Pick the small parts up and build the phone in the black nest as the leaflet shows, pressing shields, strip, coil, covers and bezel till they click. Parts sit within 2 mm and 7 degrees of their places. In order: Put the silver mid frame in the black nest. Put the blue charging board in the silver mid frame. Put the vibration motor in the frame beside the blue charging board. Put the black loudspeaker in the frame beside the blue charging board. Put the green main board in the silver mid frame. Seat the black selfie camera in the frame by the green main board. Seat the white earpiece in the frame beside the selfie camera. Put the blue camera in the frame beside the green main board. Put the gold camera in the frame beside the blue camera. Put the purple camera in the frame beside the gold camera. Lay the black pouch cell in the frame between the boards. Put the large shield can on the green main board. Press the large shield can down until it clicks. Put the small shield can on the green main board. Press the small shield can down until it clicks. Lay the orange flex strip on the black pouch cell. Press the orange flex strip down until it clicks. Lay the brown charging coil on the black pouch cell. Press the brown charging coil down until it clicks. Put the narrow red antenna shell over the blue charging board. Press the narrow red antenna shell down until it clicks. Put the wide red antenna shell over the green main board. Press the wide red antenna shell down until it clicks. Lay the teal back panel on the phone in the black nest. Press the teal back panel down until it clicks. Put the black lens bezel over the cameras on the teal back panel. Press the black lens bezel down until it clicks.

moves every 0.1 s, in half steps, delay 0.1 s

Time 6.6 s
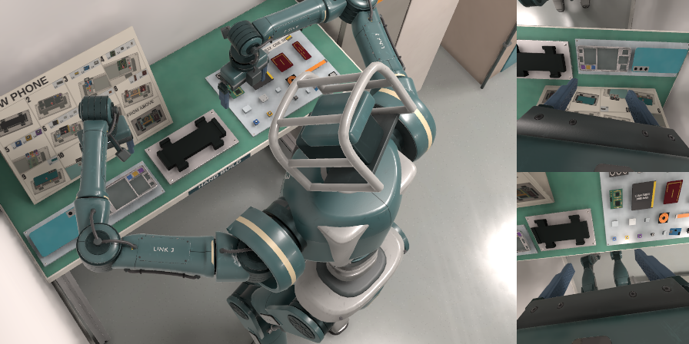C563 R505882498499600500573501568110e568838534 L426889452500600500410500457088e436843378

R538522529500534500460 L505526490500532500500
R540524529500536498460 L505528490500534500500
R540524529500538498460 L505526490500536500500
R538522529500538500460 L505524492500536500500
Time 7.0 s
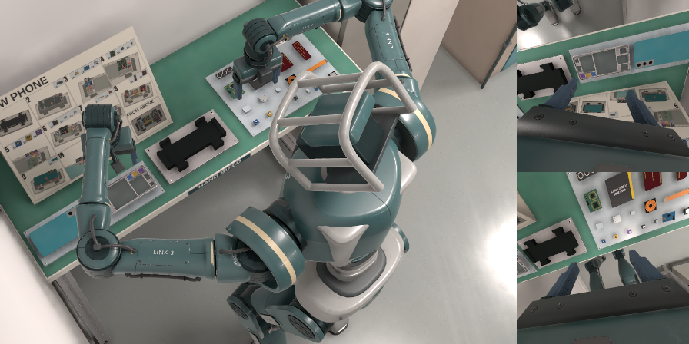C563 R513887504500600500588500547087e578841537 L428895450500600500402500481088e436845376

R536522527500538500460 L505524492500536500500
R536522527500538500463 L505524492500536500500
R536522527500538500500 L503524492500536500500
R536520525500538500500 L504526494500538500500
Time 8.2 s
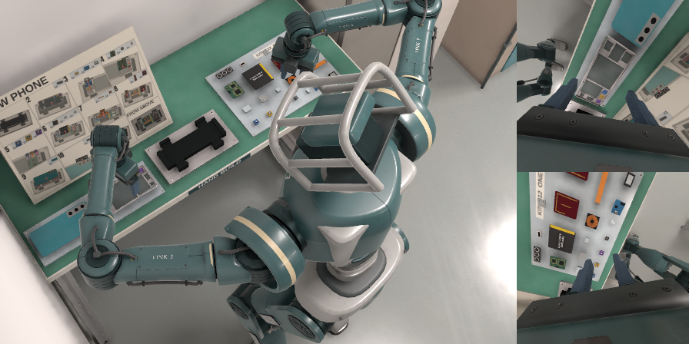C563 R537901521499600500593500462036e609847537 L429911446500600500421500561088e436851372

R538522527502536500500 L500526500500532500500
R538522527502538500500 L500524498500526500500
R540524529500538500500 L502524500500518500500
R540524531500536500500 L500522500500512500500
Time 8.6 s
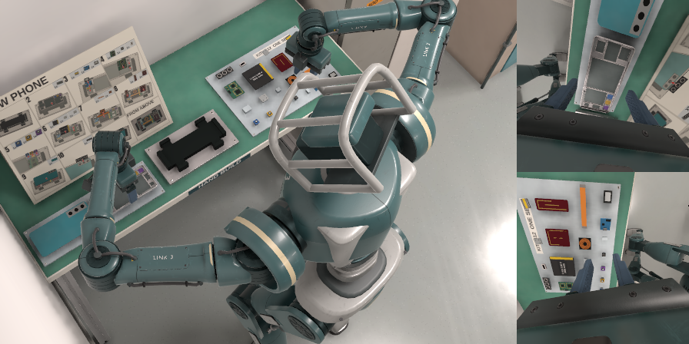C563 R545906527500600500578500437036e618849534 L429917446500600500436500577088e436854372

R538522527500530498500 L500514500
R533520522500526498500 L500508500
R525514518500516500500e523494490
R519510515
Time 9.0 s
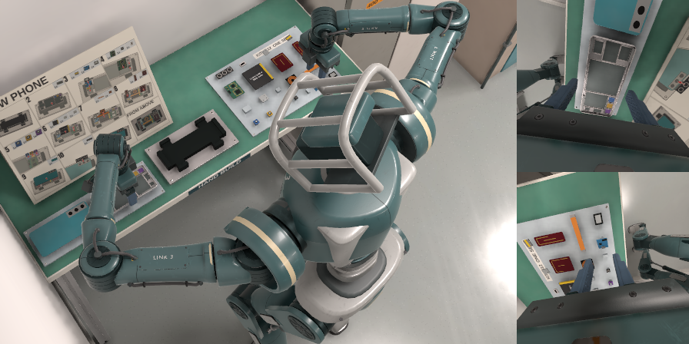C563 R552911532500600500563500422036e626851531 L429920446500600500439500579088e436855372

R509506509
hold
hold
hold
L500504500500500500496
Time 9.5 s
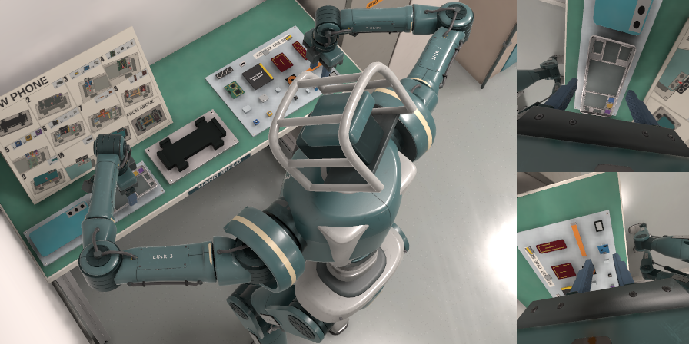C563 R554912534500600500562500421036e629850530 L429920446500600500439500579088e436854372

L500512500
L502518500
L502522502
L500520502
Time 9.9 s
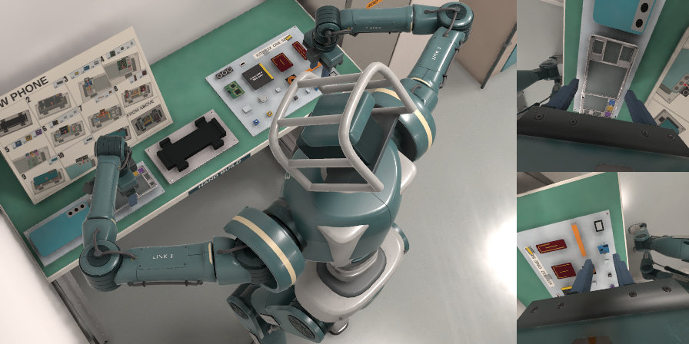C563 R554912534500600500562500421036e629850530 L430923446500600500439500579084e436855373

L500514500
L500508500
L500504500
hold
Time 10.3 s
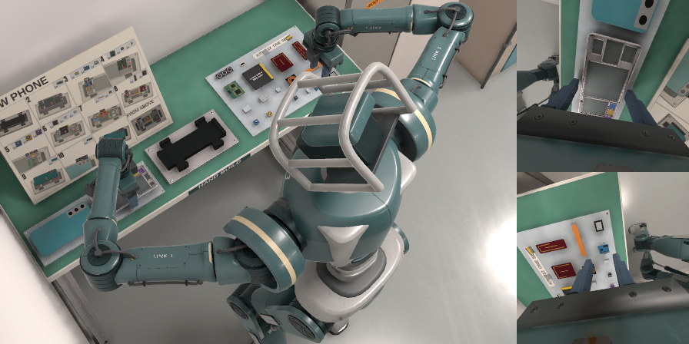C563 R554912534500600500562500422036e628850530 L430925447500600500439500579084e436857373

L500500500500500500488
hold
hold
hold
hold
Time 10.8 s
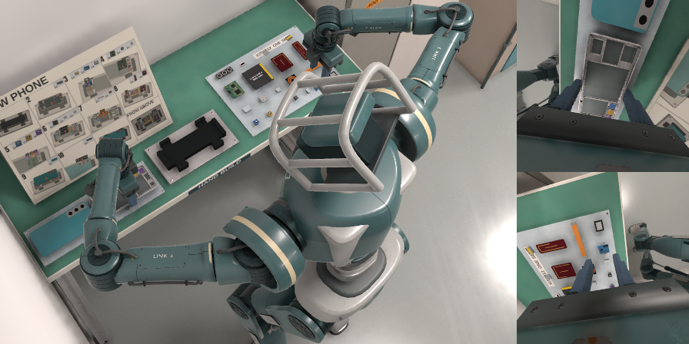C563 R554912534500600500562500421036e628850530 L430925447500600500439500579076e436857373

L500500500500500500495
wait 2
L500486500
L504472502
L521458517
L541454539
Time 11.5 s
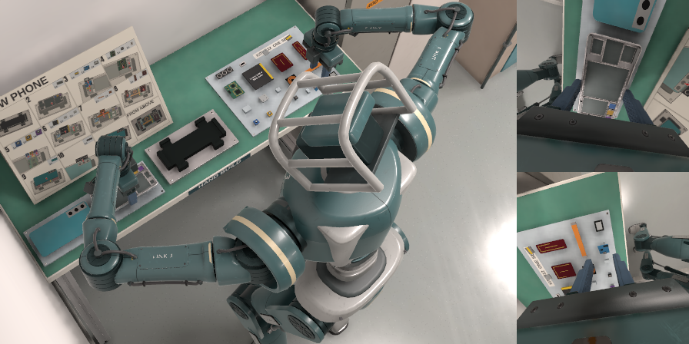C563 R554912534500600500562500422036e628850530 L430922447500600500439500579076e436856373

R502500500500502500500 L562468556
L576484567
R500500500 L581494572
L581498572
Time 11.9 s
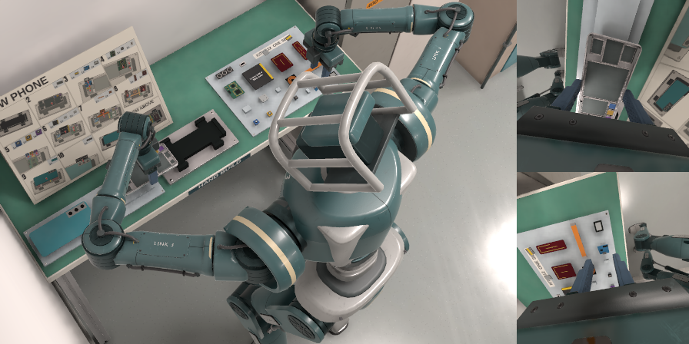C563 R554912534500600500561500421036e629850529 L445916460500600500439500579076e436854384

L581500572
L579500570
L574502563502500498500
L562508554
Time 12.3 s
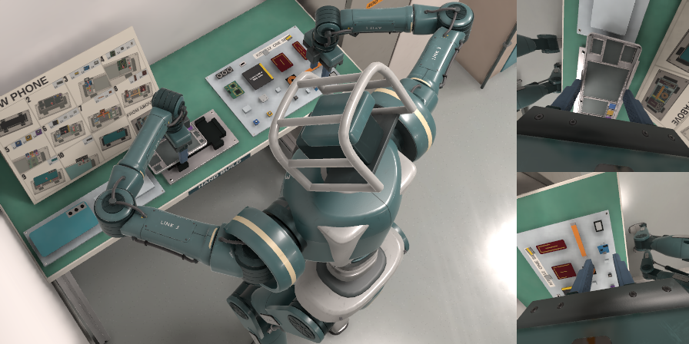C563 R554912534500600500561500421036e629850529 L462916475500600499439500579076e440856402

L544514537
L527520522
L511514511
L504508502
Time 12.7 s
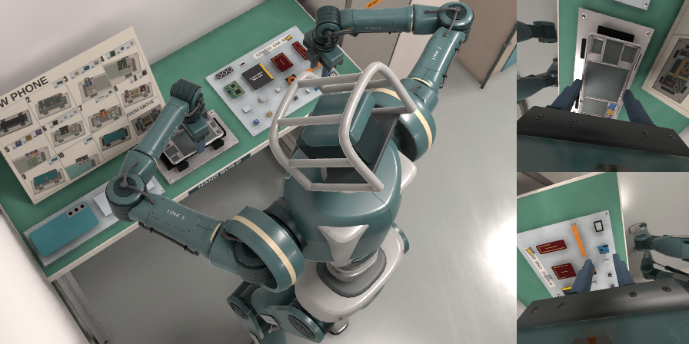C563 R554912534500600500561500421036e629850529 L471919483500600500439500579076e444858412

L500502500
hold
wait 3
L498500498
L498502498
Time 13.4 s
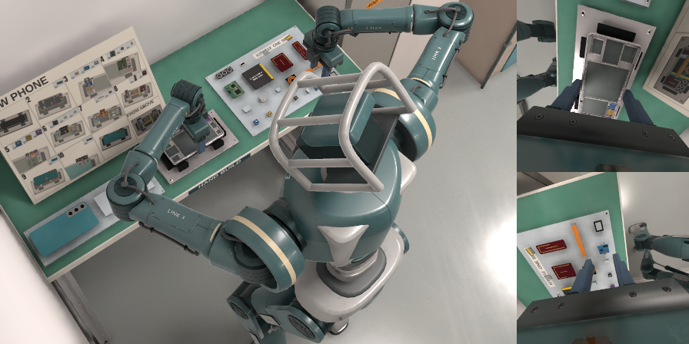C563 R554912534500600500561500421036e629850529 L471919483501600500439500579076e445858413

L498506498500500502500
L500508500
L502506500
L500506500
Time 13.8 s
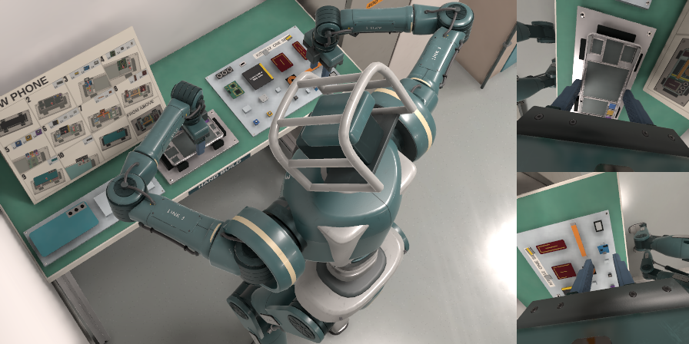C563 R554912534500600500561500421036e629850529 L470921483500600500439500579076e445859413

hold
hold
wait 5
L500502500
L500506500
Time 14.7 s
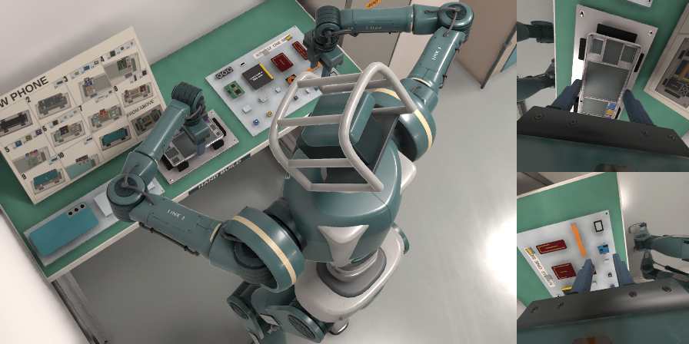C563 R554912534500600500561500421036e629850529 L470921483500600500439500579076e445859413

L500508500
L500508500
hold
hold
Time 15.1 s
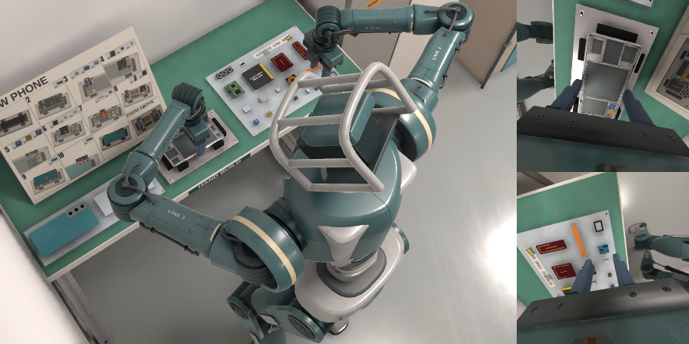C563 R554912534500600500561500421036e629850529 L470922483499600500439500579076e445860413

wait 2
L500504502
hold
L498504500
L498504498
hold
L500502498
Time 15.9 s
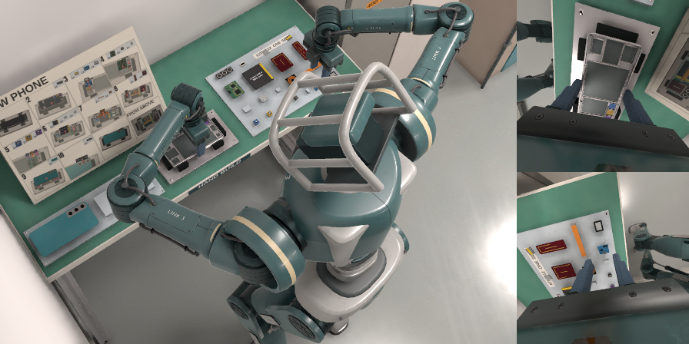C563 R554912534500600500561500421036e629850529 L470923483500600501439500579076e445860412

L502502498
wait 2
L502500502
L500500502
hold
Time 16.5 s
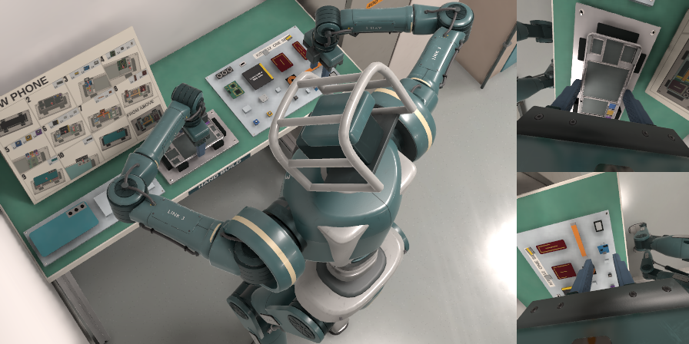C563 R554912534500600500561500421036e629850529 L470923483500600500439500579076e445860413

L498500502
L498500500
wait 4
L500500500500500500510
L500500500500500500505
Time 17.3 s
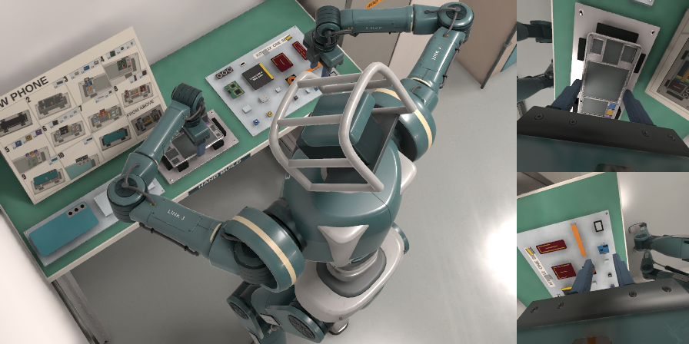C563 R554912534500600500561500421036e629850529 L470923483500600500439500579076e445860413

hold
hold
L500498500
L500492500
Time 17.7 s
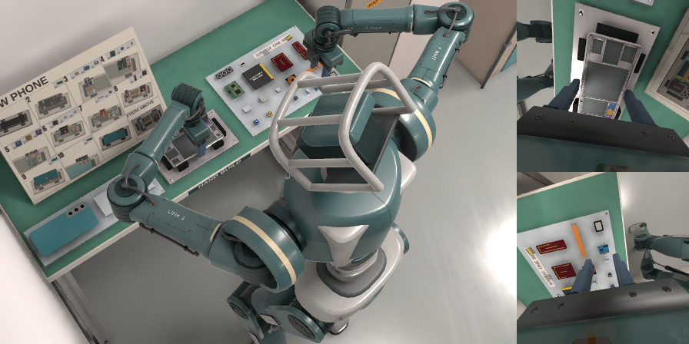C563 R554912534500600500561500421036e629850529 L470923483500600500439500579081e445860413

L500486500
L500482500
L500486500
hold
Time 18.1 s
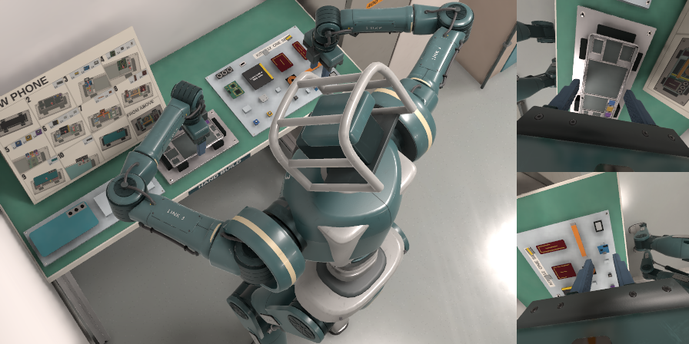C563 R554912534500600500561500421036e629850529 L470920483500600500439500579081e444859413

L500498500
hold
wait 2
R498504500504500496500 L500488500
R498508498509500491500 L494474498
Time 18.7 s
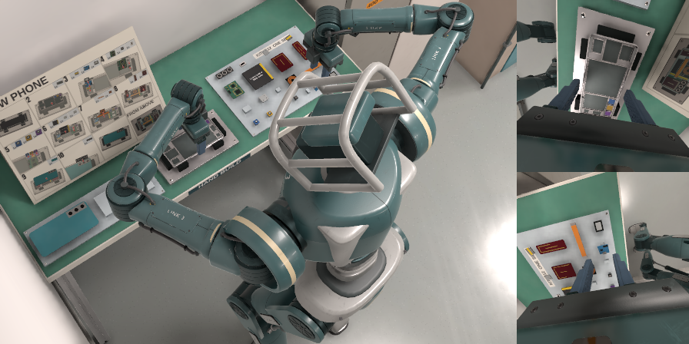C563 R554912534500600500561500421036e629850529 L470919483500600500439500579081e444858413

R496512498511500485500 L475464482
R496514498515500479500 L454466463500500500507
R496516496518500475500 L435478447
R496516496520500473500 L424494437
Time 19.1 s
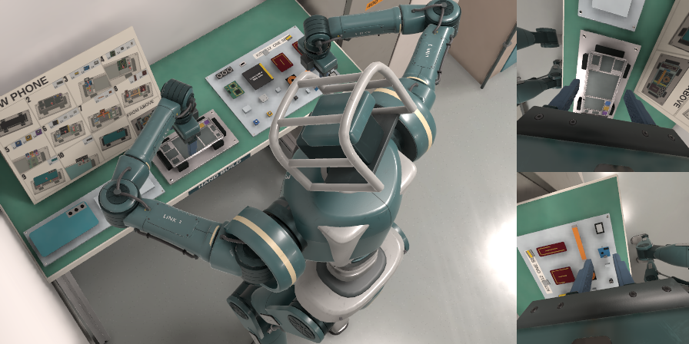C563 R554915534513599510561500421036e622851533 L463912477500600501439499579085e442855407

R496516498522500473500 L418500432e477492420
R496516498522498473500 L418502432e483490425
R500516500520498475500 L418500434498498500500
R500516500515500481500 L420500434
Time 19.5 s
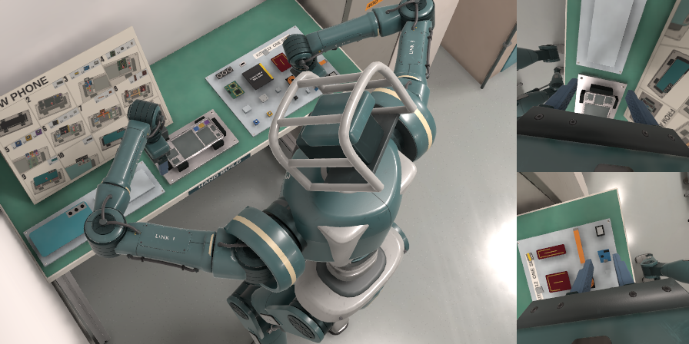C563 R553919533532591525561500421036e608853537 L446912462500600501439500579088e437853390

R500518500511500487500 L418500432
R500518500507500490500 L418502432
R500514500 L418500432
L420500434
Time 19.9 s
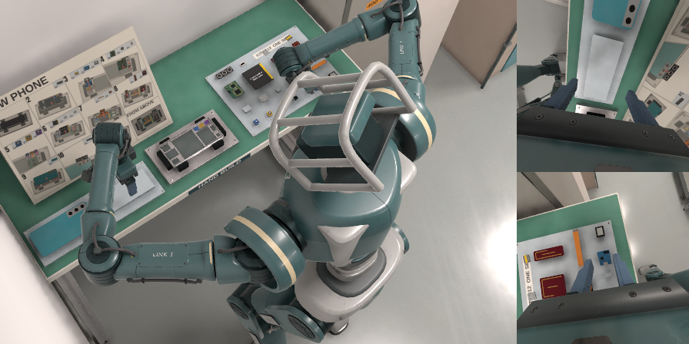C563 R553922533541585532561500421036e599855538 L428912447500600500439500579088e436853375

L420500434
L418502432
R500500500 L420502434
L422500437
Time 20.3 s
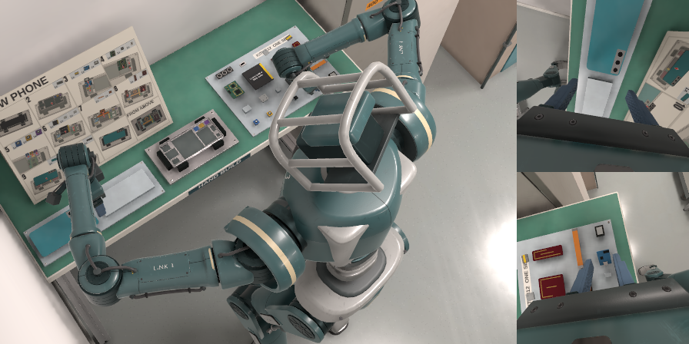C563 R553923533541586531561500421036e599856538 L410912433501600500439500579088e437852364

L434500445
L445500454
L464500469e500492494
L479500483
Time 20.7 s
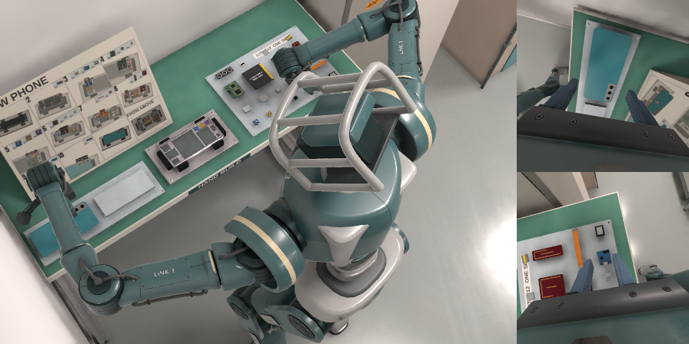C563 R553923533541586531561500421036e599856538 L397912421501600501438500579088e438852359

L488498493
L496500498
hold
hold
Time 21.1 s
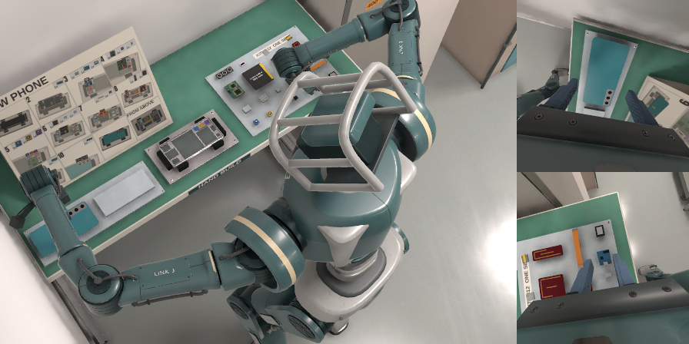C563 R553923533541586531561500421036e599856538 L395912420501600501438500579088e438851359

hold
R504508500500502502496
R508516501498502502500
R510518503498502502500
R508516505
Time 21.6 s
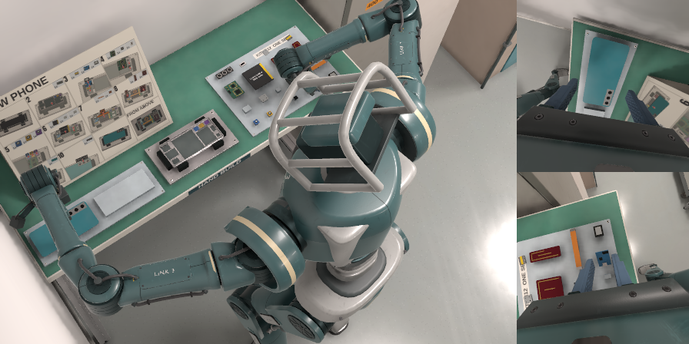C563 R554925533541586530560500420032e600856538 L395912420501600501438500579088e438851359

R506510502
R502504500
hold
R500500500500500500488
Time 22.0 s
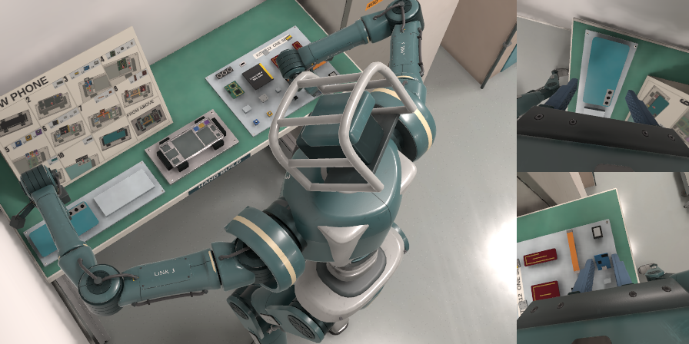C563 R555927534540587530560500420032e601857538 L395912420500600501438500579088e438851359

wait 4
R500500500500500500496
hold
hold
R500486500
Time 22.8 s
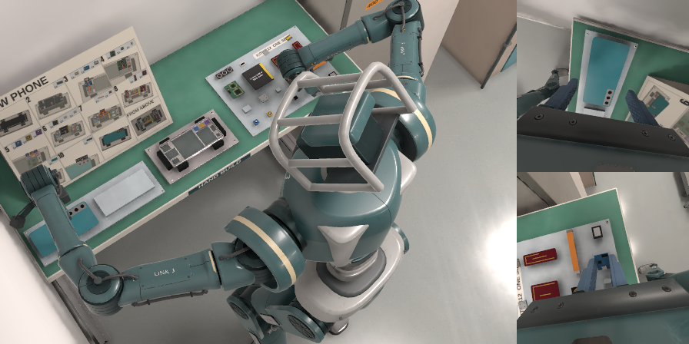C563 R555927534540587530560500420023e601857538 L395912420500600501438500579088e438851359

R496470498498500502500
R481454489496500504500
R461444477496500506500
R436458462495500508500e445476506
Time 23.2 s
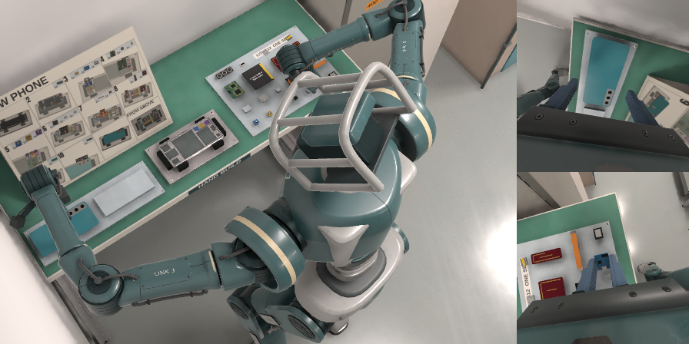C563 R553921533539588529560500420023e601855538 L395912420500600501438500579088e438851359

R417480448493500510500e420476505
R406494441491500509500e412492500
R404500441491500511500e410506492
R406502441491500513500e419506488
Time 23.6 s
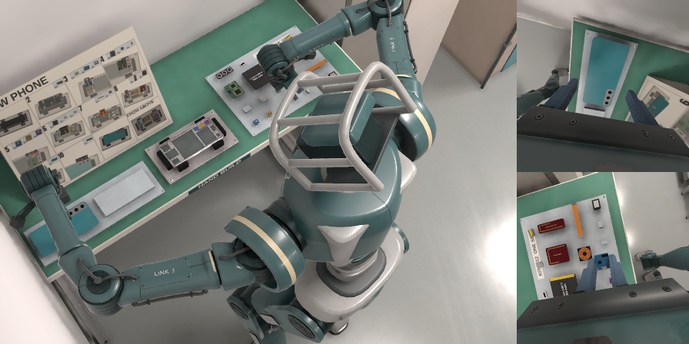C563 R537915522533591524560500420023e586851538 L395912420500600501438500579088e438851359

R406502441491500513500
R406502439491500513500
R406502439491500513500
R406502441491500513500
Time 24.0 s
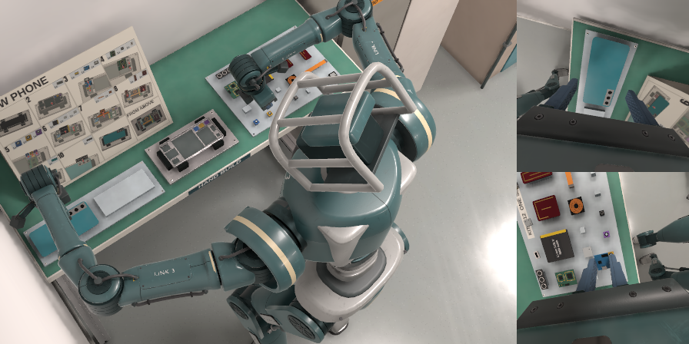C563 R516915509525595518560500420023e568853535 L395912420500600500438500579088e438852359

R404502441491500513500
R408502442491498513500
R406502441491498515500
R406502441491500513500
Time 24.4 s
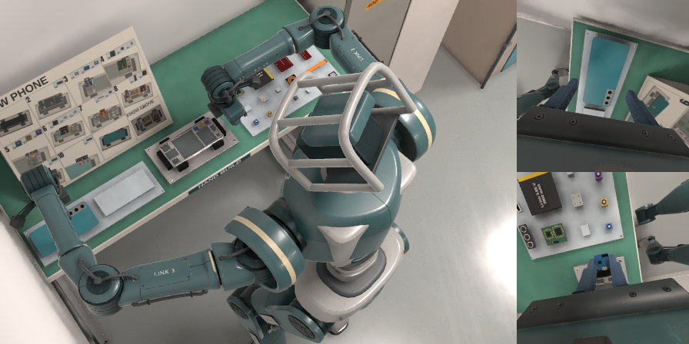C563 R495915496516598511560499420023e551856527 L395912420500600500438500579088e438851359

R406500441491500513500
R406500443493500514500
R408502444493500512500
R417506450493498510500
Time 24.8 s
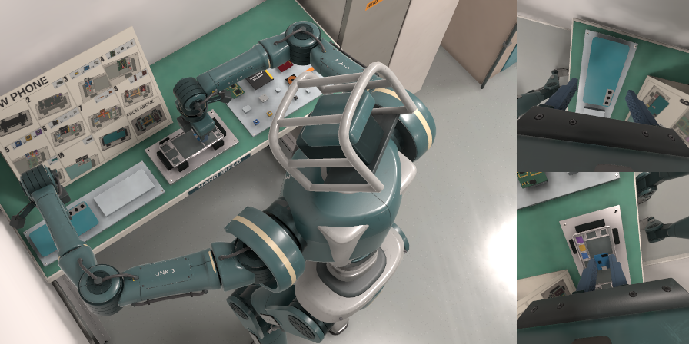C563 R474915483507600505560500420023e537857515 L395912420500600500438500579088e438851359

R431512457495498510500
R454522473497500508500
R477526488
R492518497500500502500
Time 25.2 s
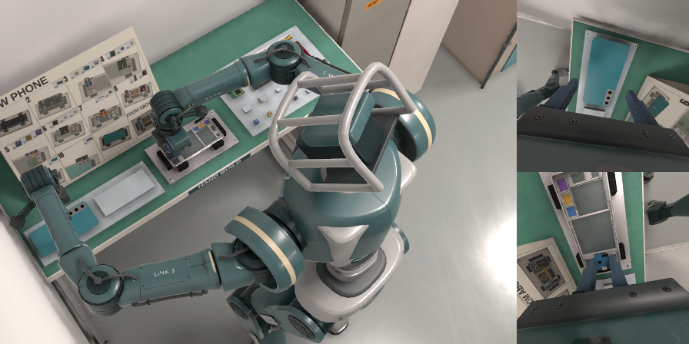C563 R460918473501600500561500421023e527859503 L395912420500600501438500579088e438851359

R498508500
R500504502
R500502502
hold
